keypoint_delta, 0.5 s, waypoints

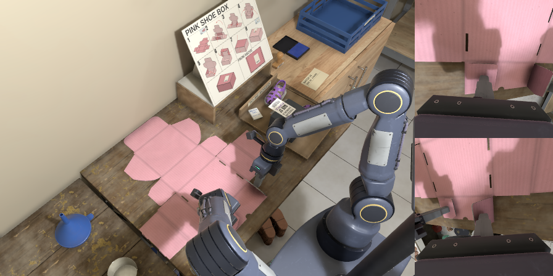R 170 1063 594, -20 95 -22, 65 30 70, 0. L 67 1104 483, 20 95 23, 64 -30 70, 0. Base. Camera 1124, 0 81 59, 100 0 0

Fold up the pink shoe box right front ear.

R487524488497498495502501501 L489486490503498502497501496 B500500500
